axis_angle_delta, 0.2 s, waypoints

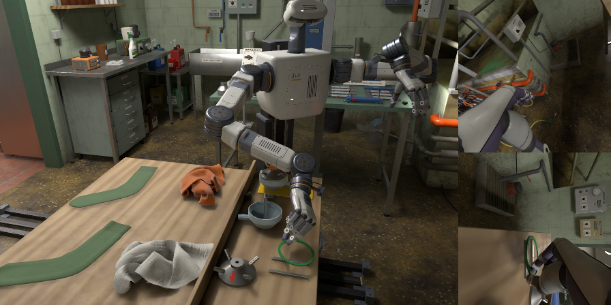R 690 -371 40, 11 -67 -74, 99 7 8, 0, tips 14 37 125, 16 53 126, 6 44 69, -10 40 61, -21 40 56. L 468 209 285, 0 0 -100, -100 0 0, 96, tips 15 12 123, 21 -106 124, 4 -106 125, -13 -107 122, -28 -104 102. Base. Camera 1374 -791 662, -86 31 -41, 35 94 -2

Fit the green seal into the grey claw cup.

right position: -3.2 0.1 4.3; rotation: 0.24 0.28 -0.93 4.3; thumb: 0.2 0.7 -0.2; index: 0.1 -0.6 -0.2; middle: 0.0 0.0 -0.3; ring: 0.0 0.1 -0.2; little: 0.0 0.1 -0.2
left position: -0.1 0.0 0.0
base: 0.0 0.0 0.0
